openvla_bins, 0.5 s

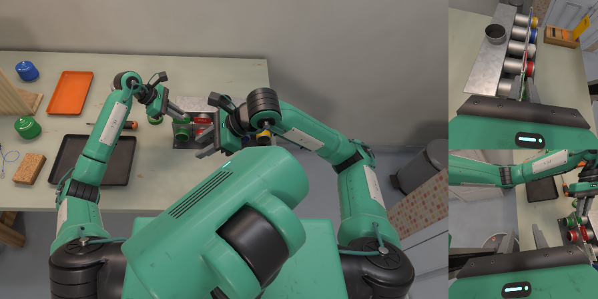R -61 -7 772, -71 40 57, -4 -84 54, 39. L -155 -121 1037, 69 40 61, 0 84 -55, 14. Base. Camera 947, 4 -54 -84

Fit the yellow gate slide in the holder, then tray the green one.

128 128 128 128 128 128 91 128 135 140 128 128 128 32 128 128 128
